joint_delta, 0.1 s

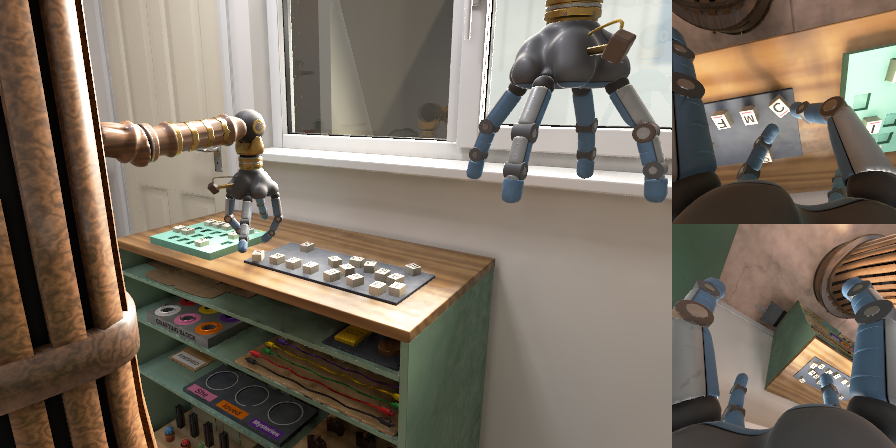R joints 87 87 -121 132 66 -70 -40, 416 -418 319, 0 0 -100, 0 100 0, 195, tips 0 -110 179, 109 0 179, 0 109 179, -109 0 179. L joints -31 -12 38 104 7 -94 -51, 458 341 72, 0 0 -100, -70 71 0, 31, tips 0 25 179, 143 0 160, 0 -25 179, -146 0 157. Torso joints 621. Base. Camera -180 -648 419, 66 70 -26, 73 -69 -1

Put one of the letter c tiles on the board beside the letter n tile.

L494500496486504515478499t500500499i504500496m500500500r500500500 B500500500
